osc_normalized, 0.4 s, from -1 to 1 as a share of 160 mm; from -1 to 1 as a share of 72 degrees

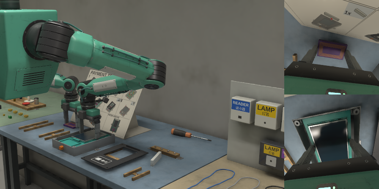R 398 9 48, 0 0 -100, 0 -100 0, 102. L 485 262 20, -1 1 -100, 5 -100 -1, 79. Base. Camera -654 -1344 638, 70 68 -23, 70 -72 0

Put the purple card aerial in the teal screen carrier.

[-0.034, -0.328, 0.239, -0.003, 0.002, 0.039, -0.10, -0.143, -0.188, 0.308, 0.000, 0.000, 0.000, -0.26, 0.000, 0.000, 0.000]
